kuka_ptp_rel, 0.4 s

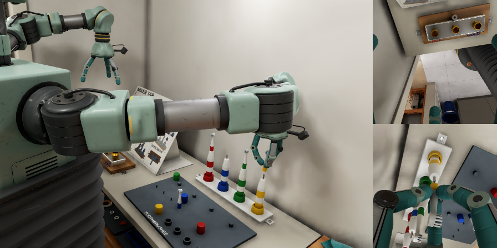R joints 102 56 -105 73 -115 105 12, 546 -457 193, 0 0 -100, -87 49 0, 7, tips 0 -12 145, 9 5 145, -10 6 145. L joints 114 35 -101 71 -116 123 -98, 576 271 338, 0 0 -100, 0 -100 0, 142, tips 0 82 147, 71 -41 147, -71 -41 147. Torso joints 377. Base. Camera -285 -644 593, 81 47 -34, 52 -85 7

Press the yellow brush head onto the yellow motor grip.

R: PTP_REL {A1 -1.21, A2 0.43, A3 0.86, A4 0.54, A5 -0.53, A6 -1.10, A7 5.83}
R: GRIP(0.0)
